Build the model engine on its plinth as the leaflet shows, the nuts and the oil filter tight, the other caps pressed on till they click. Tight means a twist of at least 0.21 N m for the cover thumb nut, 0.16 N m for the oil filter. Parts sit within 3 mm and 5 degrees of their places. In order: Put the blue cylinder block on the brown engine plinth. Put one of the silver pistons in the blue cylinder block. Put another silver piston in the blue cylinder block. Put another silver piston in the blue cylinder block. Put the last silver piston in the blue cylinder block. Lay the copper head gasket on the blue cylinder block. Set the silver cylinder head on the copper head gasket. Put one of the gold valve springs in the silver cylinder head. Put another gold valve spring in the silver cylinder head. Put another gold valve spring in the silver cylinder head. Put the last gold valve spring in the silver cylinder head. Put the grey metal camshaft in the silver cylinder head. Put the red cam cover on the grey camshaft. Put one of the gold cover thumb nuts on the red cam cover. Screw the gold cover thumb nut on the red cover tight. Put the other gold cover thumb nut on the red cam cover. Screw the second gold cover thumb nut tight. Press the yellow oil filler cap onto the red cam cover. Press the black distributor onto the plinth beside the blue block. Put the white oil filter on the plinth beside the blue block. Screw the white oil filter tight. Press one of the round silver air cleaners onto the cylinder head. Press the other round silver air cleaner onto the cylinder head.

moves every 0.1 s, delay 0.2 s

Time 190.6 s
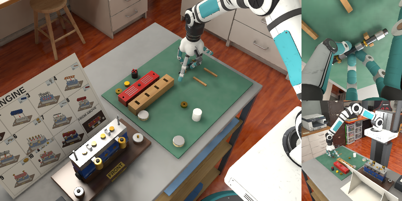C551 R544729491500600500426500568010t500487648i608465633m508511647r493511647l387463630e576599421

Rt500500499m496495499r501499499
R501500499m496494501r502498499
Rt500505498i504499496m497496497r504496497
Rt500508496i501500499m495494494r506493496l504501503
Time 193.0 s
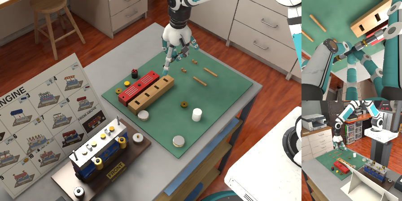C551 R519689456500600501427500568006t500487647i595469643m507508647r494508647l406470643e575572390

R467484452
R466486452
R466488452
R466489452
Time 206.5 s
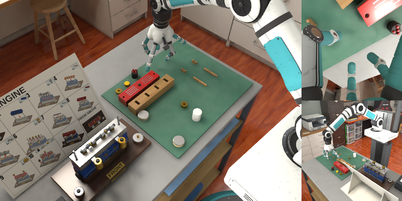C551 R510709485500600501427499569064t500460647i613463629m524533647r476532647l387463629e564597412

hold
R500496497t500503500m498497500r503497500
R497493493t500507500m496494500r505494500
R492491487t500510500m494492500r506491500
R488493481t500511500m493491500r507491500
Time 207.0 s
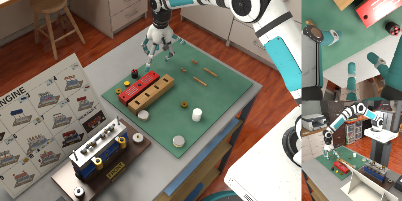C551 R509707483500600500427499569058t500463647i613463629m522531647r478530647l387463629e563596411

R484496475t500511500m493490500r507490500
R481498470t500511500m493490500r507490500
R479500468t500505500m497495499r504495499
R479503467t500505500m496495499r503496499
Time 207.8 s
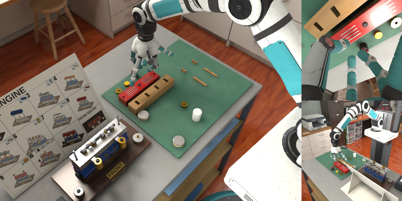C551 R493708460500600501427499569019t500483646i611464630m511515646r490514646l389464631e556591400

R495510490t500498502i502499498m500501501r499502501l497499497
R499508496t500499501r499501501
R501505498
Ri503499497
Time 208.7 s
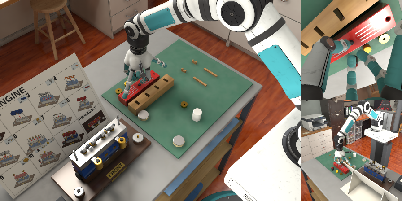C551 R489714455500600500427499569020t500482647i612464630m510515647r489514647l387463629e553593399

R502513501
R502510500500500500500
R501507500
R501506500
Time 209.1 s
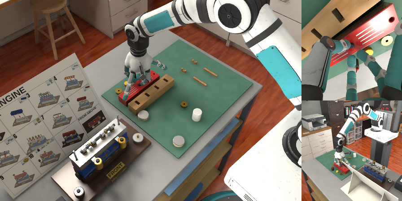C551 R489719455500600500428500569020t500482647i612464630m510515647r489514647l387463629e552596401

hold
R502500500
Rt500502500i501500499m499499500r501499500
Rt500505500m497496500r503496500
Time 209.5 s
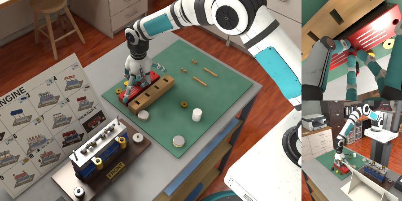C551 R489721455500600500428500569019t500482647i611464630m510515647r489514647l387463629e552597401

Rt500505500
Rt500505500i502499498m497496500r503496500
Rt500505500m497495500r504495500
Rt500505500m497495500
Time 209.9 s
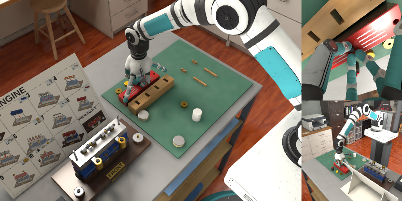C551 R490721455500600500428500569009t500488647i611464631m508511647r492510647l387463629e552597401

Rt500500499m496495499r504495500
Rt500502499m496496501r505494502
Rt500506497i500500499m497497497r503496497l501500501
Rt500508496i497501503m496496495r503497495l504501503
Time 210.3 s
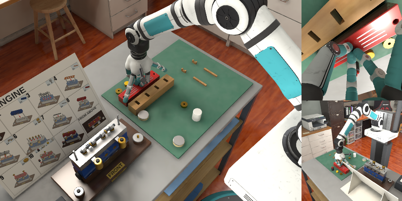C551 R489720456500600500428500569002t500490647i612464630m506507649r495506649l387463629e552597401

Rt500506497i494502505l506502505
Rt500505498i495502504m495496497r505496496l506502505
Ri496502504l505502504
Ri495502504l505502504
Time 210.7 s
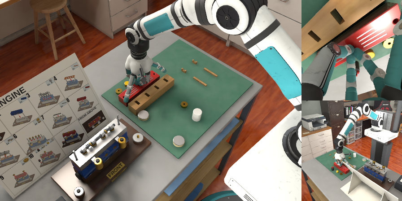C551 R490720455500600500428500569000t500494645i606466636m506507647r494506647l392465633e552597401

Ri496501503l505502504
Rt500503498i499500501m496497497r504497497l503501502
R501499500t500501499i503499497m499499499r501499499l499500499
R501497499t500499500i505499497m500501500r500501500l497499498
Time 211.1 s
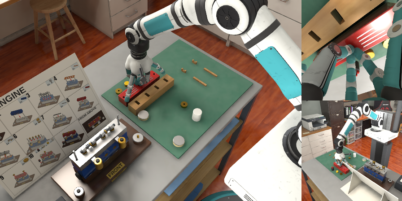C551 R490720455500600500428500569000t500494645i601467639m506506647r494506647l398467637e552597401

R501495499t500499500i504499497m500501500r499501500l496499497
R501494500t500495501i507498495m501503500r499504500l494498496
Rt500491501i507497494m503506499r497506499l494498496
Rt500488501i505498495m505508500r496509500l495498496
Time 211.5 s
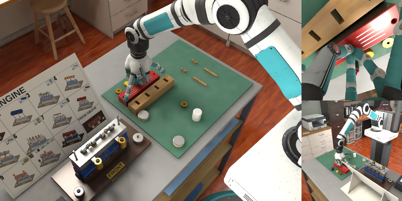C551 R489719455500600500428500569003t500492646i606466635m507508647r492507647l394466634e552596401

R501498501t500488501i504499496m506509500r494510500l497499497
Rt500489500i504499497m506510500r494510500
R501499501t500489500m507510500r493510500
R501499501t500489500m507510500r493510500l498499498
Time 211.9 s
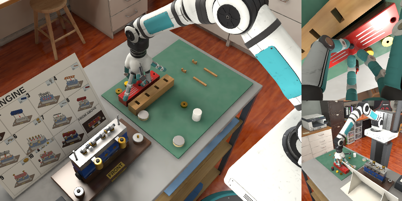C551 R489719456500600500428500569028t500477647i610465632m513517646r487518646l391465633e552596401

R501499501t500489500m507510500r493509500
hold
R501499501l496499496
Rm501501500r499502500
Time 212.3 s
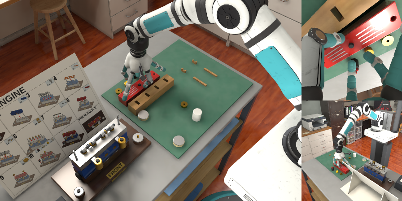C551 R489719456500600500428500569056t500464647i613464629m521529646r479529646l391465633e552596401

R501499501
hold
R501499500
R500499500
R500499501
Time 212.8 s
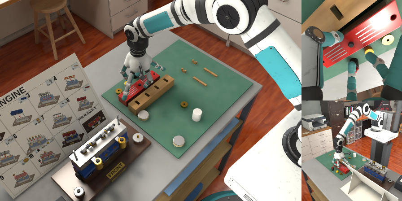C551 R489719456500600500428500569058t500463647i613464629m522530646r478530646l391465633e552597401

hold
R502502501
R502505500
R501505500
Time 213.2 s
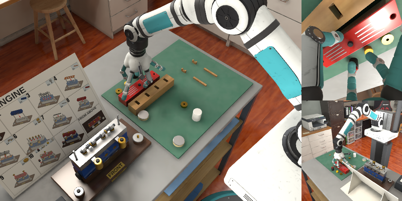C551 R489720457500600500428500569058t500463647i613464629m522530646r478530646l391465633e552597402

R501504500
R501503500
R501503500
hold
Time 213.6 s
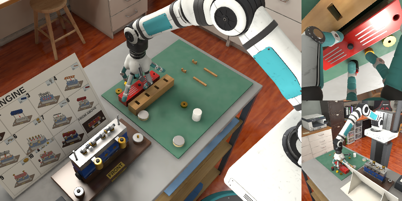C551 R489722457500600500428500569058t500463647i613464629m522530646r478530646l391465633e551599402

hold
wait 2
R500499501
R499500502
R498500503
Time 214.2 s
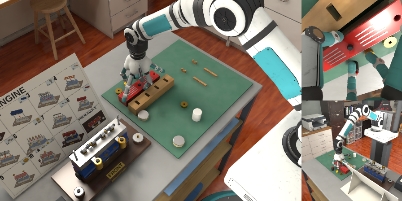C551 R488722457500600500428500569058t500462647i613464629m522530646r478530646l391465633e551599403

R498500503t500501500
R497500504
R497499504
R498499503
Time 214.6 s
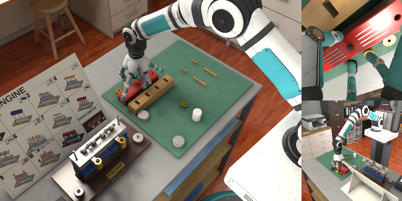C551 R487722458500600500428500569058t500463647i613464629m522530646r478530646l391465633e550601403

R499499503
R499500502
hold
R501499500
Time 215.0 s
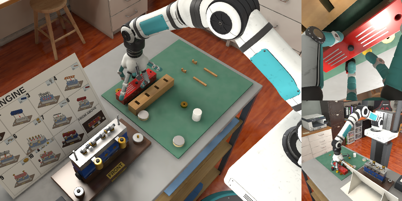C551 R486723460500600500428500569058t500463647i613464629m522530646r478530646l391465633e549603404

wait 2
R500500498501498500500
R499501496501497500500
R499503495500497500500
R500505496
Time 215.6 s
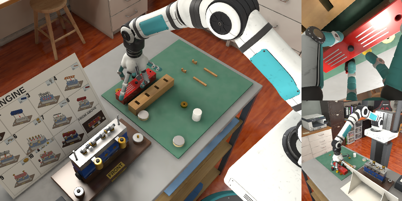C551 R485723459500600501426500567058t500463647i613464629m522530646r478530646l391465633e549603403

R500505497500500500500
R501503499
R501501500
R502500500
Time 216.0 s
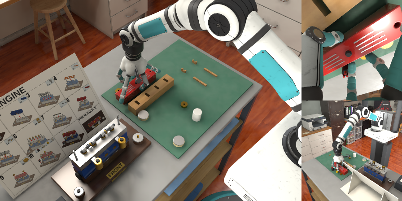C551 R484725458500600500425500566058t500463647i613464629m522530646r478530646l391465633e548604403

hold
Rt500502500m499499500r501499500
R501499500t500505500m497496500r503496500
Rt500508500m495494500r505493500
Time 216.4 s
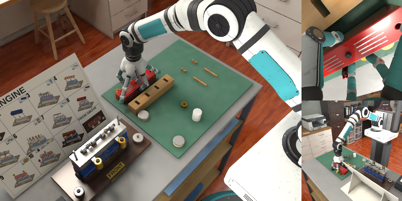C551 R485726458500600500425500566057t500464647i613464629m522530646r478530646l391465633e548604403

Rt500501500
Rt500510496i497501502m496494497r504494497l498499498
Rt500520490i494502505m492487493r508487493l501500500
Rt500528485i494502505m489482489r512482489l503501503
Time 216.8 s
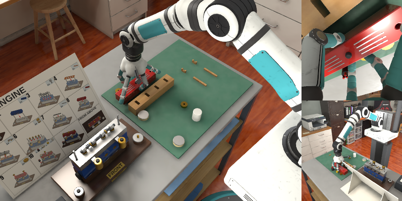C551 R485726458500600500425500566049t500466647i612464630m518526647r481526647l391465633e548604403

Rt500526486i494502505r511482490l505501504
Rt500527486i494502505m490481490r511481490l504501503
Ri494502504r509480490l504501503
Ri494502504l503502503
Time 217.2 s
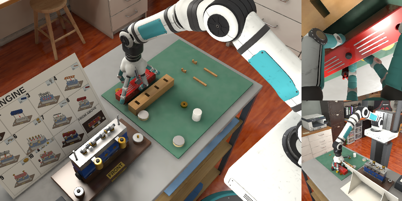C551 R485726458500600500425500566046t500468646i606466635m517526645r484526646l395466637e548604403

R501497500i493502504m491480490
R501488500i493502504r508479490l503501502
R501477499
R500463494m492480490
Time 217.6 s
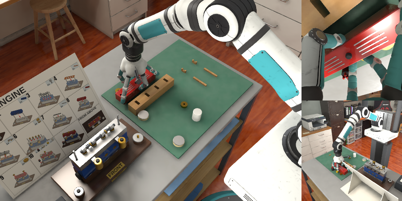C551 R484724458500600500425500566046t500468646i600468639m517526645r484526646l400467640e548603403

R498452488
R494447478m493479490r507478490
R491450468
R489455459
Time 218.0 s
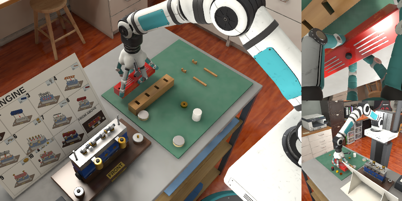C551 R483706453500600501425499566046t500468646i600467639m517526645r484526646l402466641e552592397

R487460454
R485466451
R485471448m494478491r506477490
R485475446
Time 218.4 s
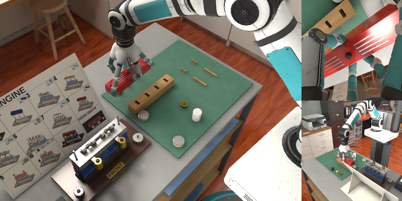C551 R478690436500600501425499566046t500468646i599467639m517526645r484526646l402466641e555581385

R484478444
R483481443
R483483443m495478490r505477490
R483487442
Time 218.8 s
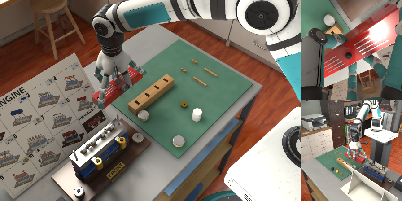C551 R470680412500600501425500567046t500468646i599467639m517526646r483526646l402466641e556576373

R483491442
R484495447
R487500454499499500500
R492505467499498500500m496478490r504477490
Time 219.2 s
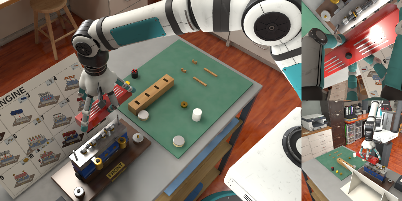C551 R461676385500600501425500567046t500468646i599467639m517526646r483526646l402466641e554575364

R496507481500498501500
R499505492
R501501498499499500500
Rm497478491r503477490
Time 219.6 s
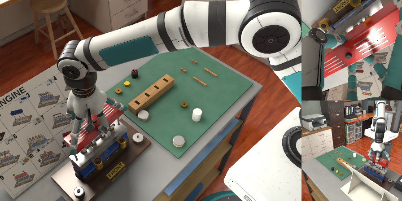C551 R458678375500600501424499565046t500468646i599467639m517525646r483526646l402466641e552576360

hold
hold
R502500500500502500500
R502502500501503500500
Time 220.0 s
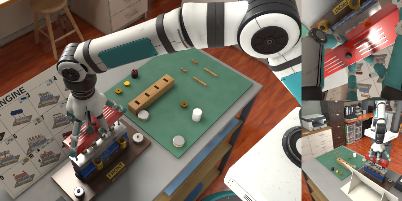C551 R458679375500600500423500564046t500468646i599467639m517525646r483526646l402466641e551577361

R502503500501503500500m498478491r502477491
R502503500501503500500
R502503500
R502503500
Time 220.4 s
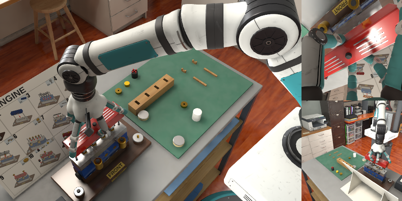C551 R458680375501600501427500568046t500468646i599467639m517525646r483526646l402466641e551577361

R502503500r501476490
R502503500
R502503500
R502503500
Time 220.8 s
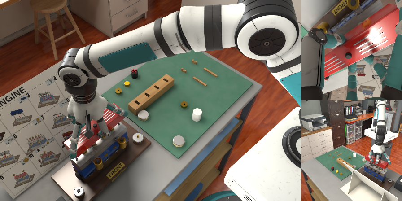C551 R458682375501600501427500568046t500468646i599467639m517525646r483526646l402466641e550578361

hold
Rm499478491r500476490
hold
hold
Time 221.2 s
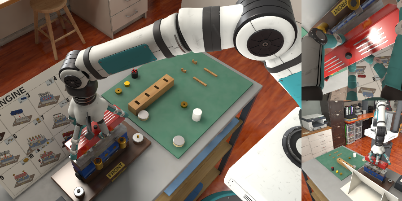C551 R458684375501600501427500568046t500468646i599467639m517525646r482526646l402466641e550578361

R501506500
R501514500
R502516500m500478491
R502513500
R502510500
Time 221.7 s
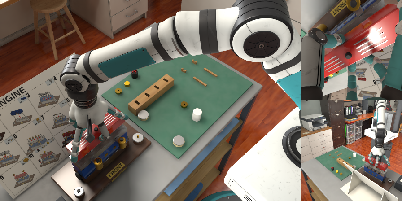C551 R458689375501600501427500568046t500468646i599467639m517525646r482526646l402466641e548580361

R502508499
R501507500
R501506500m501478492r499476491
R502503500
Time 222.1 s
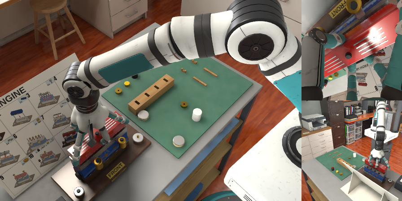C551 R458694375501600501427500568046t500468646i599467639m517525646r482526646l402466641e547581361

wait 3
Rt500514494i497501502m499489496r501488496l498501499
Rt500499500i500500501m500499500r500499500l499500500
Ri499500500m501500500r499500500
Ri499500500m501500500r499500500l501500500
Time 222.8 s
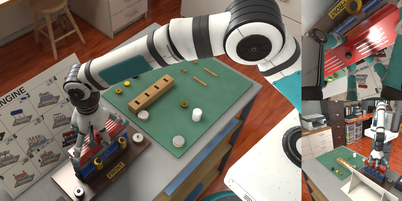C551 R458694375501600501427500568047t500467646i600467639m517526646r483526646l402466641e546581361

Rt500500499i500500499m501500500r499500500l498500499
Rt500499500i499501501m501500500r498500500l496499498
Rt500497500m503503500r497503500l500501501
Rt500496500r496503499
R501499500t500498500l502501502
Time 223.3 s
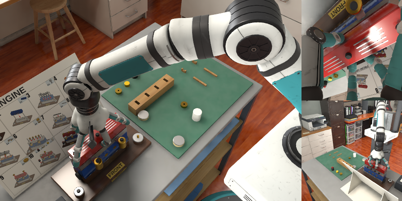C551 R458694375501600501427500568052t500465646i601467638m518528646r481528646l399465639e546581361

Ri498501501r499500500
R501495500t500501500
R502487500m500499500
R502477500r501500500
